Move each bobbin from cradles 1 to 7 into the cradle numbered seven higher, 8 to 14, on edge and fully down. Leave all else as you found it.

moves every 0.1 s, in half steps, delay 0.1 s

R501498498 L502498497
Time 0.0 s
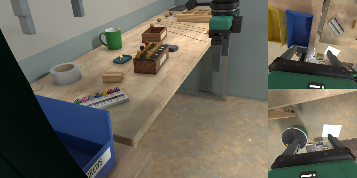C528 R552570411500600500548500588110e641489403 L462524359500600500548500588110e457482267

Re505522510
Re511550521
R502498497e513566524
Re509570524
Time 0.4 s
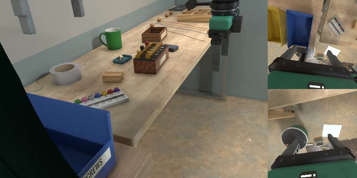C528 R552570411499600500548500588110e643494405 L462524359500600500548500588110e457482267

Re505568522
R499498497e501566522
Re500560519
Re498550515
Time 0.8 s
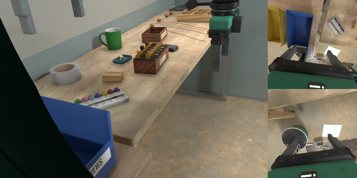C528 R552570411499600500548500588110e645508409 L462524359500600500548500588110e457482267

Re497544512
Re496542511
R500498496e494536510
Re495530509
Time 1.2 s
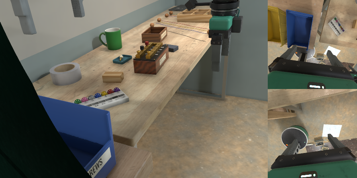C528 R552570411499600500548500588110e645517411 L462524359500600500548500588110e457482267

Re496528507
Re493528508
Re496526507
hold
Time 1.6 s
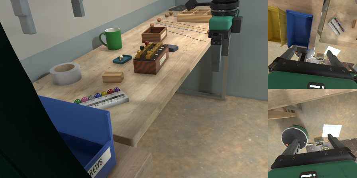C528 R552570411499600500548500588110e645523412 L462524359500600500548500588110e457482267

Re494518506
hold
Re494518506
R501498498
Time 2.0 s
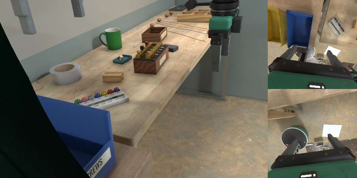C528 R552570411499600500548500588110e644527413 L462524359500600500548500588110e457482267

Re494516506
hold
Re495516504 Le500504504
R493498496500498500460
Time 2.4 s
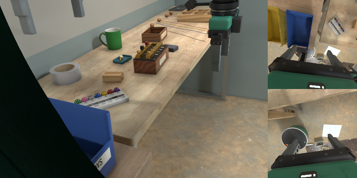C528 R552570411500600500548500588110e644530413 L462524359500600500548500588110e458483267

R478498498502494501460
R456500499501488498460
R433500499500482500460
R416500500500478500460
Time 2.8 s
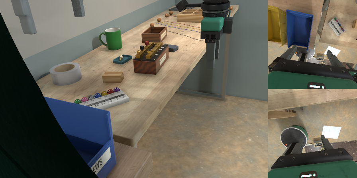C528 R545570411500600500542500591051e638532417 L462524359500600500548500588110e457483267

R406500501500476500500e402498539 Le501502505
R403502502502476501500e396494533
R401502501502476501500e397496527
R402504499500476500500e399498521 L500498496
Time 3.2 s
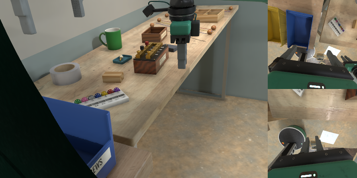C528 R523571412500600500525500597022e617531426 L462524359500600500548500588110e457483267

R401504501502474501500
R401506501502474501500
R401508501501474503500
R401508501501476503500
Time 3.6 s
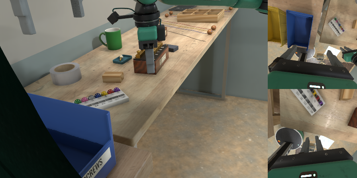C528 R501573413501600500505500600022e594531430 L462524359500600500548500588110e457482267

R403508502502476501500
R403510502500474500500e402502488
R403514502500474500500e404502484
R403516502502476501500e406504478
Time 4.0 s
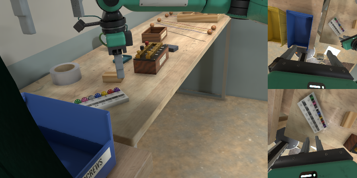C528 R479575414501600500485501599022e573532428 L462524359500600500548500588110e457482267

R403518502501476503500e409506473
R406522501501474503500e412508468
R410530502502474501500e411510462
R422534502502478501500
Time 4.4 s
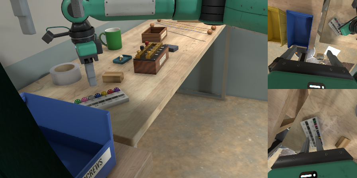C528 R460579415501600499469501595022e552533422 L462524359500600500548500588110e457482267

R441538502501484503500
R464534502501490503500
R486526501
R498516499
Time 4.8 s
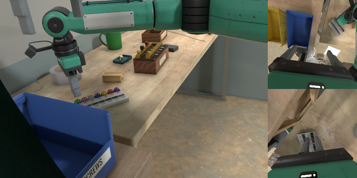C528 R446588416500600500457501590022e539536416 L462524359500600500548500588110e457482267

hold
hold
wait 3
R500496496
R501496494
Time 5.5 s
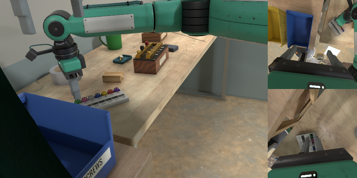C528 R445590416500600500456500590022e539537416 L462524359500600500548500588110e457482267

hold
hold
R501496498
R501498498
R502504497
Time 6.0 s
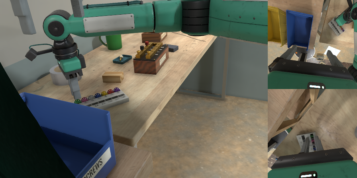C528 R445590416500600500457500590022e539537416 L462524359500600500548500588110e457482267

R501512494
R500516496
R502516497
R501512498
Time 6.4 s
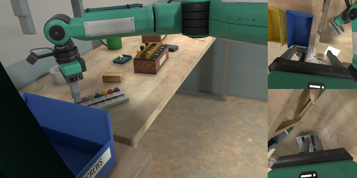C528 R445593415500600500457500590022e539538416 L462524359500600500548500588110e457482267

R501506498
hold
hold
hold
R501496498500500500487
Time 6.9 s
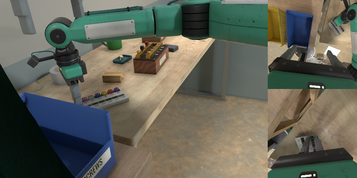C528 R446595416500600500457500590022e539539416 L462524359500600500548500588110e457482267

hold
hold
hold
R500492496
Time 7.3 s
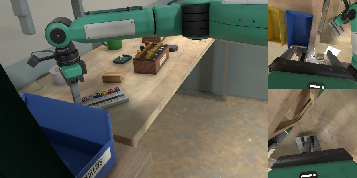C528 R446594416500600500457500590011e539539416 L462524359500600500548500588110e457482267

R500480496500500500497
R503474495502500501500
R506480490505500503500
R511490478510500503500
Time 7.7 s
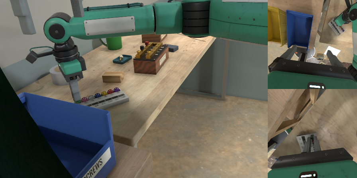C528 R446591415499600501457499590011e539538416 L462524359500600500548500588110e457482267

R518496466515500507500
R520500463516500508500e517490510
R517502468512500507500e510496506
R510502480509500505500e503502502
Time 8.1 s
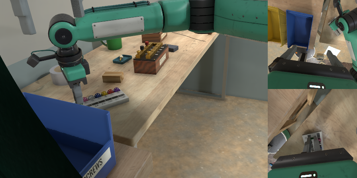C528 R449591409494599512457487589011e543536418 L462524359500600500548500588110e458483267

R503502490
hold
hold
R502496497
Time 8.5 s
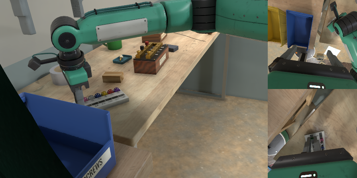C528 R450591407493599514457484589011e545536419 L462524359500600500548500588110e457482267

R502498497
R501500498
R499502497
hold
R502500497
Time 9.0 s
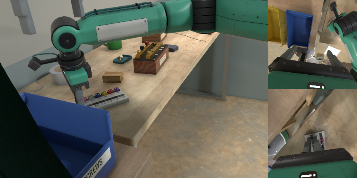C528 R450592407493599514457484589011e545537419 L462524359500600500548500588110e457482267

R503498495
R503500495495500497500
R501502498488500493500
R498506499485500491500
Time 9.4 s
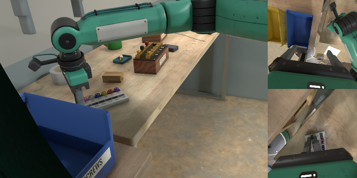C528 R450592407493599513457485589011e544537419 L462524359500600500548500588110e457482267

R498510499484500492500
R501508498489500496500
hold
hold
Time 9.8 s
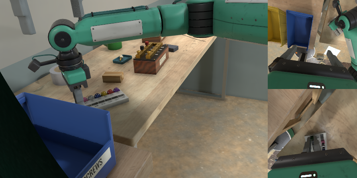C528 R449594407499600502457498590011e543539418 L462524359500600500548500588110e457482267

R501498498500500500500
hold
hold
R501498498500500500511
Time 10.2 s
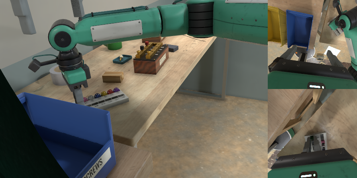C528 R450594407499600501456499590011e542539418 L462524359500600500548500588110e457482267

hold
hold
hold
R502492497
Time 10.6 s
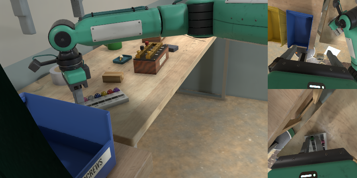C528 R449595407500600501456499590022e542539418 L462524359500600500548500588110e457482267

R502482497498498499500
R501476503
R501478510
R502484524
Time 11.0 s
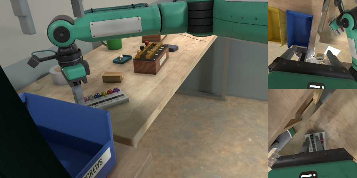C528 R450591408500600500456500590022e542538418 L462524359500600500548500588110e457482267

R504492540
R505500543
R503508530
R502514515
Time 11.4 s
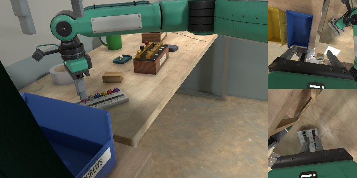C528 R450591416500600499456501590022e543538418 L462524359500600500548500588110e457482267

R502514504
R501512498
R501508498
hold
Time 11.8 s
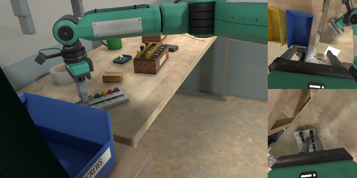C528 R450594417500600500456500590022e544539418 L462524359500600500548500588110e457482267

hold
hold
R500498496500500500487
hold
hold
